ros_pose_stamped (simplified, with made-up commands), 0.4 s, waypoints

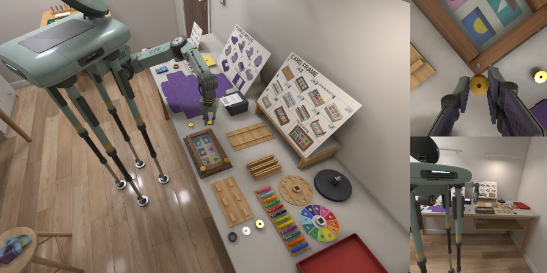R 230 -589 89, 0 0 -100, -30 95 0, 23. Base. Camera -413 -1039 920, 51 38 -77, 56 -83 -4
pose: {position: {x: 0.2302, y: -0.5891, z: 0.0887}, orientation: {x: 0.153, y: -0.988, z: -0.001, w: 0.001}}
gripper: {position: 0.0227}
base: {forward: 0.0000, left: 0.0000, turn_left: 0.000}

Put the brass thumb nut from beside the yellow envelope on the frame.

pose: {position: {x: 0.2237, y: -0.5917, z: 0.0818}, orientation: {x: 0.154, y: -0.988, z: -0.001, w: 0.001}}
gripper: {position: 0.0170}
base: {forward: -0.0001, left: 0.0000, turn_left: 0.000}
